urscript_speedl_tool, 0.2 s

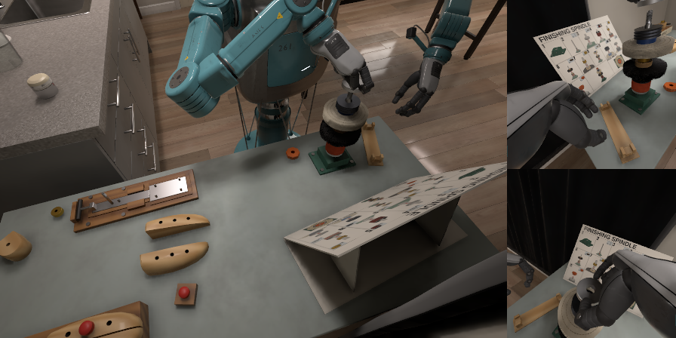R 213 384 528, 41 89 20, 44 0 -90, 27, tips 16 19 107, 16 76 108, 6 45 63. L 400 530 618, -46 89 0, 0 0 100, 33, tips 15 -23 124, 23 -71 125, 7 -71 125. Base. Camera 661, -4 80 60, 100 5 0

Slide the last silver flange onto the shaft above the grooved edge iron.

speedl(in_tool([-0.013, -0.002, 0.038, -0.03, 0.02, -0.02]), a=5) # right
rq_move(224) # right
set_thumb([0.000, 0.000, 0.000]) # right
set_index([0.000, 0.000, 0.000]) # right
set_middle([0.000, 0.000, 0.000]) # right
speedl(in_tool([0.000, 0.000, 0.000, 0.00, 0.00, 0.00]), a=5) # left
rq_move(166) # left
set_thumb([0.000, 0.000, 0.000]) # left
set_index([0.000, 0.000, 0.000]) # left
set_middle([0.000, 0.000, 0.000]) # left
set_base([0.000, 0.000, 0.00])
